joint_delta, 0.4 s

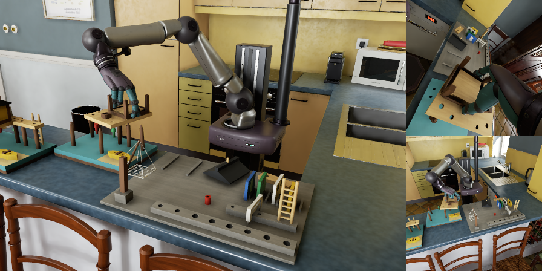R joints 59 39 36 61 14 95 -103, 496 -244 184, -1 0 -100, 26 96 0, 90, tips 15 -5 124, 24 100 126, 7 99 126, -10 43 56, -22 42 51. Torso joints 642. Base. Camera 1315 393 496, -85 -37 -36, -41 91 3

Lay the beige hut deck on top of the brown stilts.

R545460456549556361635486t501527501i500492502m500488500r500500500l500500500 B500500500
